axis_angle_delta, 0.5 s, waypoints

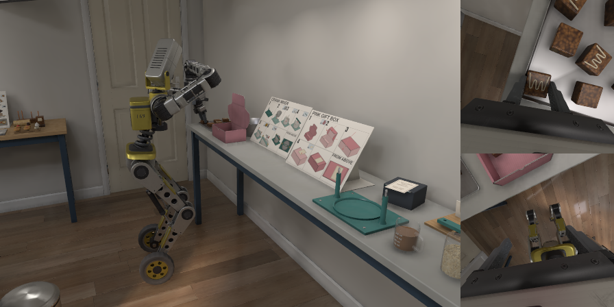R 240 37 256, 0 0 -100, 0 -100 0, 110. L 389 492 27, 31 10 -95, 29 -96 0, 44. Base. Camera -87 -2154 632, 23 92 -31, 97 -25 -1

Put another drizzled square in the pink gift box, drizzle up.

left position: 0.9 -4.0 5.0; rotation: -0.36 -0.61 -0.71 0.7; gripper: 3.9
base: 0.0 0.0 0.0
